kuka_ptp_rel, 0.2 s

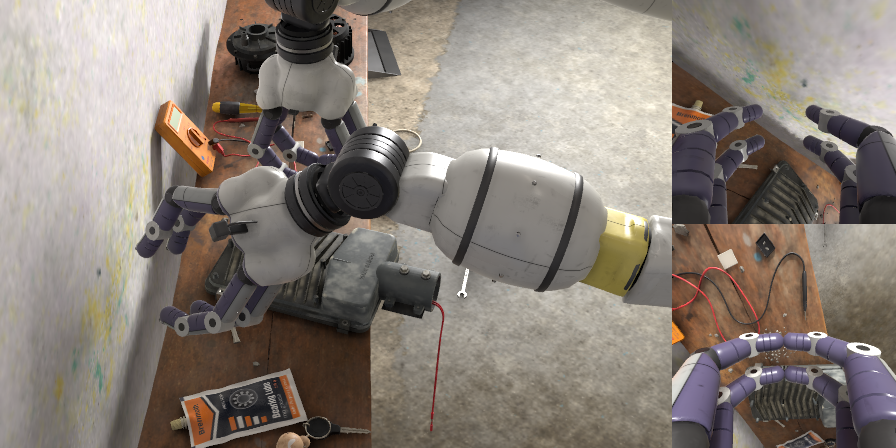R joints 130 23 -94 54 103 -97 -111, 1011 -290 61, 1 6 -100, -80 60 3, 0, tips 29 -12 210, 29 11 210, -29 12 211, -29 -12 211. L joints 123 -5 -81 29 -102 50 -34, 1268 -61 138, 70 -33 -63, 10 -83 55, 70, tips 29 48 233, 29 -48 233, -29 -47 232, -29 48 233. Torso joints 31. Camera 1302 826 1035, -21 -70 -68, -95 30 -2

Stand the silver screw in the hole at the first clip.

R: PTP_REL {A1 -0.76, A2 -4.97, A3 -0.88, A4 -10.82, A5 -0.09, A6 -0.20, A7 -5.93}
L: PTP_REL {A1 -0.05, A2 -0.08, A3 0.02, A4 -0.18, A5 0.04, A6 -0.02, A7 -0.12}
L: GRIP(69.8)
